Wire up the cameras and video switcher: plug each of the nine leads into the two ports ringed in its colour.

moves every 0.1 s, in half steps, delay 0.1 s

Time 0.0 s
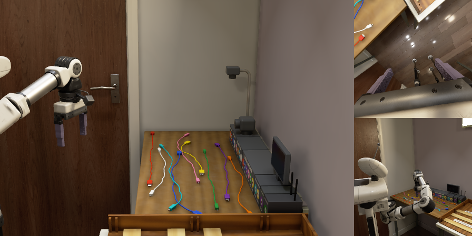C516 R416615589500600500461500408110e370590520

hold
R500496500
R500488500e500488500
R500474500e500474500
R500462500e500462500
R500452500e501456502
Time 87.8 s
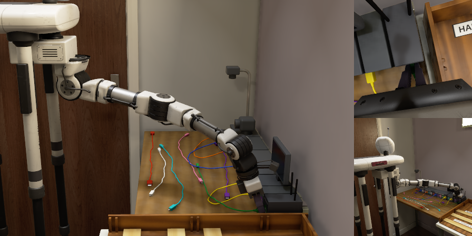C516 R568669574535594501502500400011e487601639

R497498499500500500508
R498498501500500500500
hold
R500498500
R494486499
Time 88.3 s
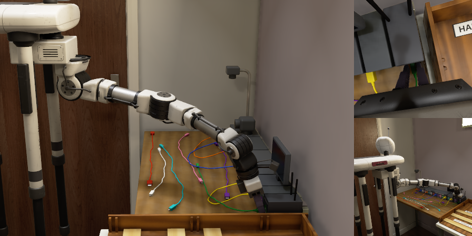C516 R567669574535594501502501400019e487599640

R488468503500498500500
R478458525500490500500
R470460554500478500500
R464474579500470500500
R462490594498464501500e513488600
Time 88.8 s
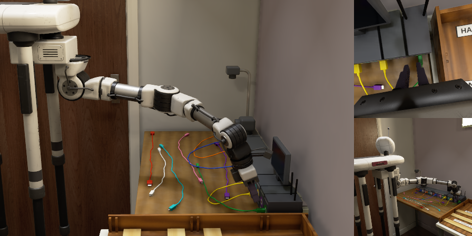C516 R562661581535593505512500401019e491595651

R464500601498460501500e507490595
R464500601501460502500e500490590
R461502600501460502500e497498582
R461500600501460502500e493498580
R461502600501460502500e490498577
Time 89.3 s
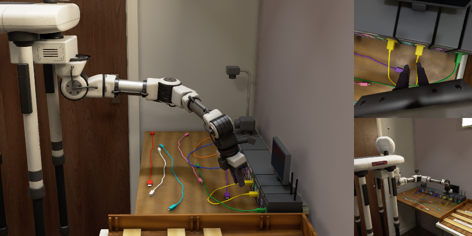C516 R553660607532594516546500411019e492593675

R461502600501460502500e485498578
R461502600500460500500e481504578
R461502600500460500500e476504579
R461502600501460502500e475504573
R463502599501462502500e473502569
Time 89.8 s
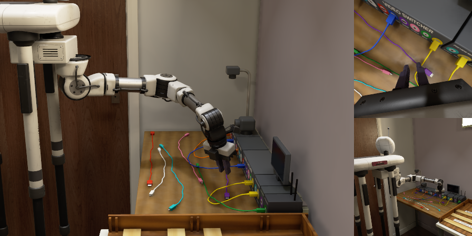C516 R543660634524593526574500433019e488593696

R462502597498462501500e467500572
R461502595498462501500
R460504598501460502500
R462506597501460502500e458510564
R461510595501462502500e457506560
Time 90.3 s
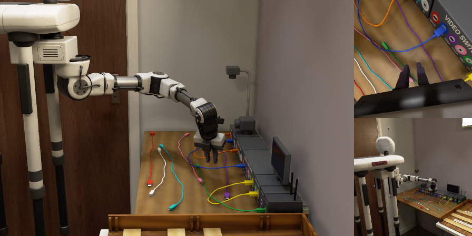C516 R533661660513594532593500463019e479595716

R461512595500462500500e451508561
R463516592500462500500e451508557
R466518585501466502500
R472514565501474502500
R482510542500482500500
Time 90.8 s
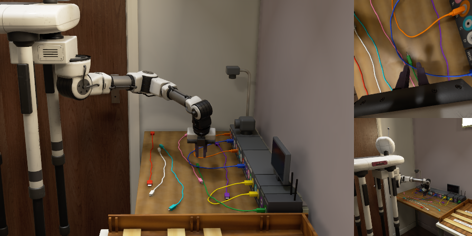C516 R524664684501594535600500495019e467597731

R492504521
hold
R500500500
R500500500
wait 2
R500506486500498500500
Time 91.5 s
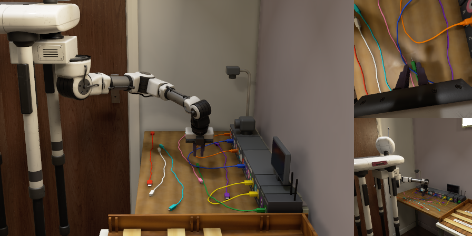C516 R523665687500594535600500501019e463598735

R504512469500496500500
R507520446500494500500e534510464
R508526434500494500500
R505532440500494500500
R503536460
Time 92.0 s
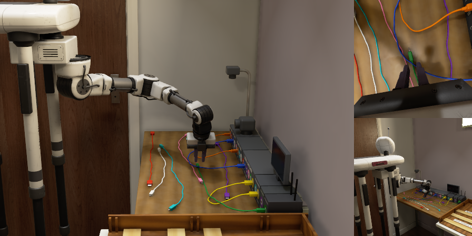C516 R524669678498594535600500504019e469601728

R502536480500498500500
R501532497
R500520512
R498506520
R497494521
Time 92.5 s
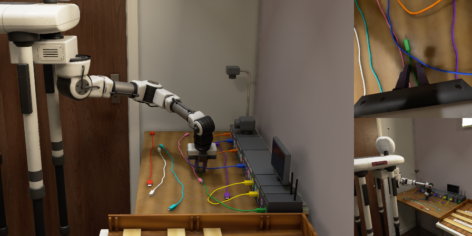C516 R524677673497594535600500507019e471606724

R497488521e491486515
R495490527
R493496530
R493498535
R496500538
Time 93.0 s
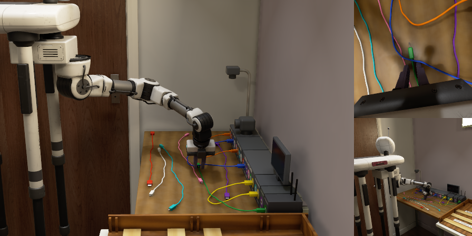C516 R523675680498594535600500506019e468604729

R496502535
R498506527
R499512517e494498506
R499522510
R500522507501500502481
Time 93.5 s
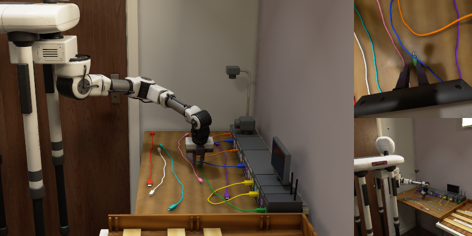C516 R522675687498594535600500506019e464604733

hold
R499522506501498502500
hold
R494522506
hold
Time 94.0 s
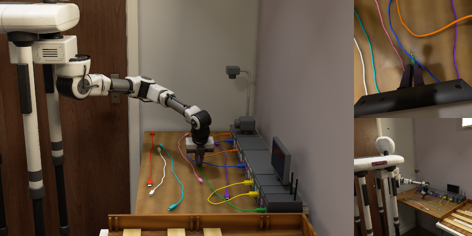C516 R523675687500594535600498506000e464603733

hold
hold
R496508505
R497496502500500504522
R498494501
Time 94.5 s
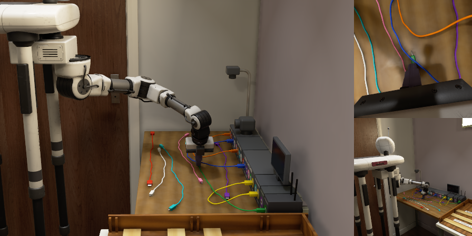C516 R523675687499594535600499506000e464603733

hold
hold
R500500500
hold
hold
hold
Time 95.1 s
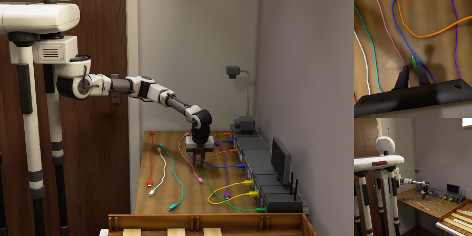C516 R523674687498593535600500506022e464603733

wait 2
R505504508500492500500
R509508518500486500500
R507516515500488500500
R501524509
R499518503
